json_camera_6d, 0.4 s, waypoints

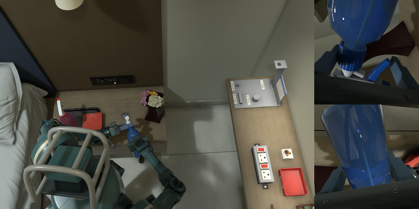R -124 213 1753, -25 -1 97, -91 34 -23, 70. L -153 113 1762, 93 -34 14, -16 -3 99, 90. Base. Camera 2110, -3 -44 -90
{"right": {"position": [-0.124, 0.213, 1.753], "rotation": [0.322, 0.942, 0.096, -0.913, 0.336, -0.231], "gripper": 0.070}, "left": {"position": [-0.153, 0.113, 1.762], "rotation": [0.330, 0.941, 0.078, -0.159, -0.026, 0.987], "gripper": 0.090}, "base": [0.000, 0.000, 0.000]}

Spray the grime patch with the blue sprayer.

{"right": {"position": [-0.123, 0.212, 1.750], "rotation": [0.316, 0.944, 0.100, -0.916, 0.331, -0.228], "gripper": 0.063}, "left": {"position": [-0.214, 0.134, 1.752], "rotation": [0.327, 0.942, 0.069, -0.164, -0.016, 0.986], "gripper": 0.090}, "base": [0.000, 0.000, 0.000]}
